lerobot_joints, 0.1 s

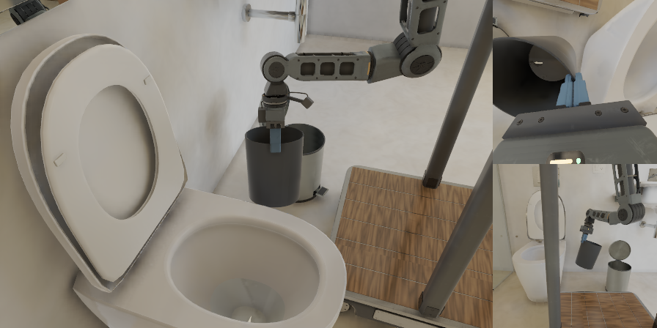R joints -52 -21 31 112 27 -92 6, 565 93 470, -9 26 -96, -30 91 28, 6. Torso joints 208. Camera 322 895 1145, 29 -69 -66, -94 -34 -5
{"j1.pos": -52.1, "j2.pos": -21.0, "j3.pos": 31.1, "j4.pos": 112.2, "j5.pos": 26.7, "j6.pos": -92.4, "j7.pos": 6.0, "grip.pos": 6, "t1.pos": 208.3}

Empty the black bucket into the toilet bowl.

{"j1.pos": -49.3, "j2.pos": -22.4, "j3.pos": 30.9, "j4.pos": 121.8, "j5.pos": 31.9, "j6.pos": -98.2, "j7.pos": 11.3, "grip.pos": 0, "t1.pos": 209.6}
